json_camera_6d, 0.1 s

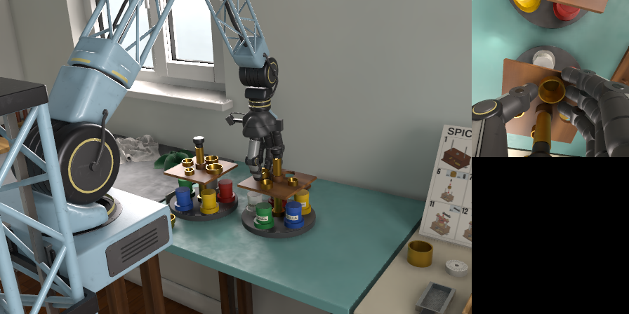R 74 33 1462, 5 93 36, 46 -34 82, 39, tips 0 -30 176, 30 24 177, 0 32 179, -30 24 177. Camera 713, -5 -93 -36
{"arm": {"position": [0.074, 0.033, 1.462], "rotation": [-0.887, -0.124, 0.444, 0.458, -0.344, 0.820], "gripper": 0.039, "thumb": [0.000, -0.030, 0.176], "index": [0.030, 0.024, 0.177], "middle": [0.000, 0.032, 0.179], "ring": [-0.030, 0.024, 0.177]}}

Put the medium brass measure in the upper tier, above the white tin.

{"arm": {"position": [0.074, 0.033, 1.462], "rotation": [-0.887, -0.124, 0.445, 0.459, -0.344, 0.819], "gripper": 0.041, "thumb": [0.000, -0.032, 0.176], "index": [0.030, 0.027, 0.177], "middle": [0.000, 0.034, 0.178], "ring": [-0.030, 0.027, 0.177]}}
